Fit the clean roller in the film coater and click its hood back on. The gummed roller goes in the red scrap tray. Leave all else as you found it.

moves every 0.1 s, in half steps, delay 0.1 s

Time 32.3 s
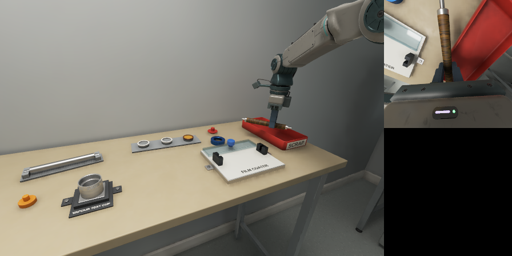C523 R584566421500600500554500584019e588481336

R540500540502532500500e504526530
R530502532500528500500e507524526
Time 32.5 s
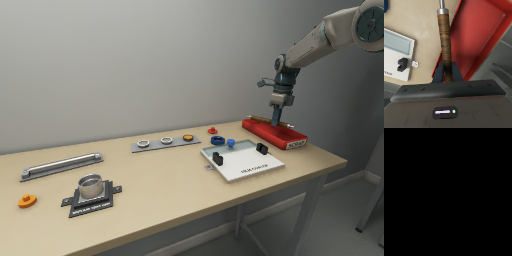C523 R589566425500600500565500576019e589484339

R523506525500524500500
R521512519500522500500
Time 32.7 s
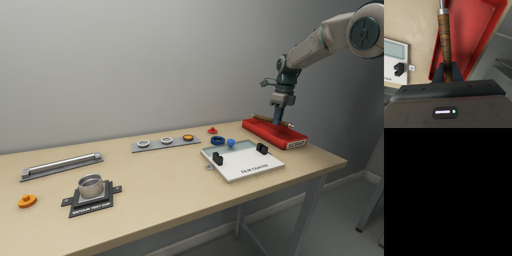C523 R592566429500600500572500569019e590486342

R517528515502514500500
R511546513502506500500
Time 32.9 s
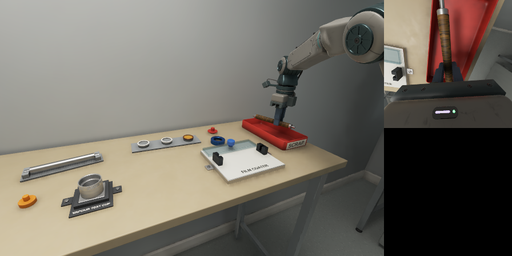C523 R594568430500600500577500564019e590488344

R506558506
R504556502
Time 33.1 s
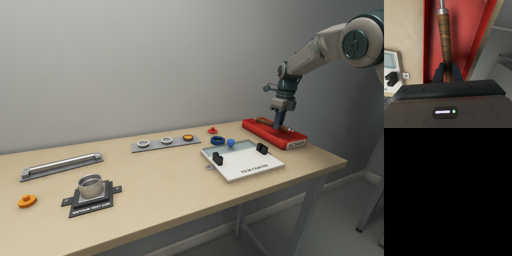C523 R595574432500600500578500563019e590490346

R502542498500500500500
R500528498
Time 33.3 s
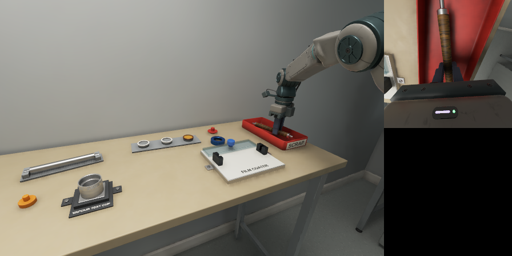C523 R595580432500600500578500563019e590493348

R498514500
hold
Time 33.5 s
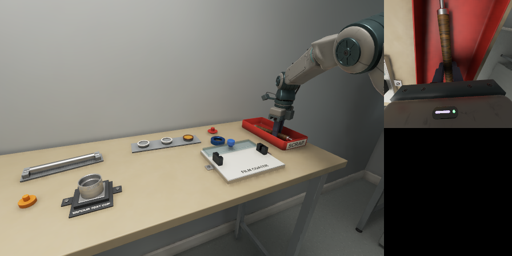C523 R595582432500600500578500563019e590494348

R500498500
hold
R500500500500500500519
